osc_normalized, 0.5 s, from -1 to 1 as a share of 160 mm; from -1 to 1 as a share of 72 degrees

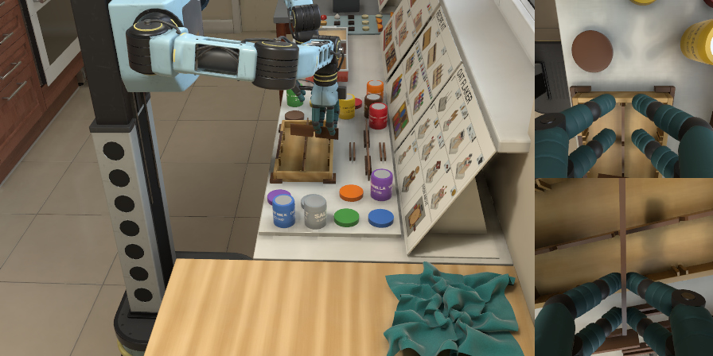R 439 -5 850, 1 -1 -100, 21 98 -1, 0, tips 19 -7 130, 19 7 131, -19 7 131, -19 -7 131. L 385 149 877, 0 -1 -100, 100 -1 0, 14, tips 19 15 131, 19 -15 131, -19 -15 131, -19 15 131. Base. Camera 480 -1524 1673, -11 84 -54, 99 10 -5

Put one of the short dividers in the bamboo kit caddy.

[-0.059, 0.011, -0.004, 0.001, -0.001, 0.063, 1.00, 0.000, 0.000, 0.000, 0.000, 0.000, 0.000, 0.000, 0.000, 0.000, 0.000, 0.000, 0.000, 0.000, 0.000, 0.000, 0.000, 0.000, 0.000, 0.75, 0.000, 0.000, 0.000, 0.000, 0.000, 0.000, 0.000, 0.000, 0.000, 0.000, 0.000, 0.000, 0.000, 0.000, 0.000]
